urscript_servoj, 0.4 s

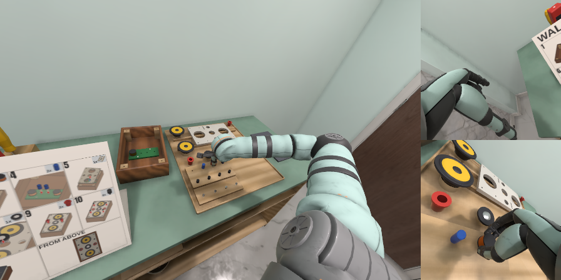R joints 28 92 -31 124 69 -91 125, 458 -434 48, 0 -1 -100, 70 -71 1, 20, tips 13 23 104, 18 55 105, 3 56 105. L joints 57 127 -36 114 113 -59 53, 480 451 317, 13 3 -99, -97 -20 -14, 61, tips 13 11 103, 13 -89 104, 5 -37 63. Torso joints 162. Base. Head -43 29. Camera 183 -62 527, 51 -60 -62, -66 -73 16
servoj([0.4881, 1.6037, -0.5490, 2.1558, 1.2125, -1.5838, 2.1787]) # right
rq_move(192) # right
set_thumb([0.013, 0.023, 0.104]) # right
set_index([0.018, 0.055, 0.105]) # right
set_middle([0.003, 0.056, 0.105]) # right
servoj([0.9929, 2.2102, -0.6222, 1.9848, 1.9773, -1.0233, 0.9235]) # left
rq_move(62) # left
set_thumb([0.013, 0.011, 0.103]) # left
set_index([0.013, -0.089, 0.104]) # left
set_middle([0.005, -0.037, 0.063]) # left
set_torso([0.162])
set_base([0.000, 0.000, 0.0000])
set_head([-0.7492, 0.5006])

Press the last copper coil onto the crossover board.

servoj([0.7234, 1.4752, -0.5524, 2.0829, 1.3615, -1.7583, 2.0450]) # right
rq_move(239) # right
set_thumb([0.014, 0.033, 0.101]) # right
set_index([0.017, 0.049, 0.104]) # right
set_middle([0.004, 0.053, 0.105]) # right
servoj([0.9915, 2.2076, -0.6206, 1.9834, 1.9760, -1.0250, 0.9245]) # left
set_index([0.014, -0.089, 0.104]) # left
set_middle([0.006, -0.036, 0.063]) # left
set_base([0.000, 0.000, 0.0002])
set_head([-0.7472, 0.5006])
